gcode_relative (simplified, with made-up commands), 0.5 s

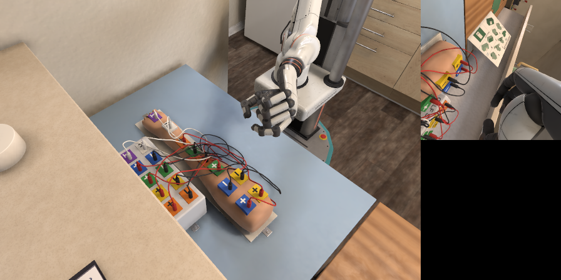R 605 219 273, 91 -32 -25, 34 94 1, 15, tips 24 41 154, 24 93 156, 9 62 105, -14 57 94, -30 55 84. Base. Camera 1013 553 860, -39 -48 -79, -74 67 -3

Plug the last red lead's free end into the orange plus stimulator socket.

G91 G1 X0.2 Y0.0 Z-0.4 A0.0 B0.0 C0.0 S15.2
